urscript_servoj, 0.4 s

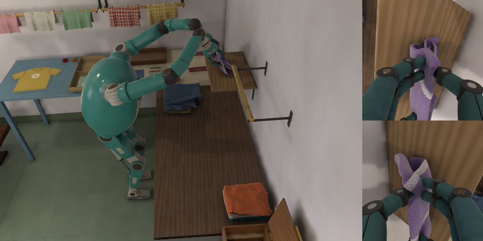R joints 121 37 -61 61 75 -90 -141, 666 -40 1206, 55 7 -84, -82 -17 -55, 6, tips 0 -19 145, 12 5 146, -12 4 145. L joints 126 43 -73 67 -98 90 61, 651 90 1206, 53 6 -85, 83 17 53, 4, tips 0 19 146, 12 -2 146, -12 -2 146. Torso joints 451. Base. Camera 376 -1605 2170, 2 74 -67, 100 -6 -5
servoj([2.1114, 0.6381, -1.0689, 1.0650, 1.3040, -1.5658, -2.4593]) # right
rq_move(242) # right
set_thumb([0.000, -0.019, 0.145]) # right
set_index([0.012, 0.005, 0.146]) # right
set_middle([-0.012, 0.004, 0.145]) # right
servoj([2.2010, 0.7583, -1.2816, 1.1710, -1.7170, 1.5784, 1.0689]) # left
rq_move(248) # left
set_thumb([0.000, 0.019, 0.146]) # left
set_index([0.012, -0.002, 0.146]) # left
set_middle([-0.012, -0.002, 0.146]) # left
set_torso([0.451])
set_base([0.000, 0.000, 0.0000])

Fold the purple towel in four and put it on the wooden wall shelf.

servoj([2.1094, 0.6600, -1.0921, 1.1475, 1.1969, -1.5004, -2.3571]) # right
rq_move(255) # right
set_thumb([0.000, -0.002, 0.138]) # right
set_index([0.012, -0.007, 0.141]) # right
set_middle([-0.012, -0.005, 0.141]) # right
servoj([2.1926, 0.7953, -1.2855, 1.2309, -1.8066, 1.4707, 1.0513]) # left
rq_move(255) # left
set_thumb([0.000, -0.001, 0.137]) # left
set_index([0.012, 0.011, 0.139]) # left
set_middle([-0.012, 0.010, 0.140]) # left
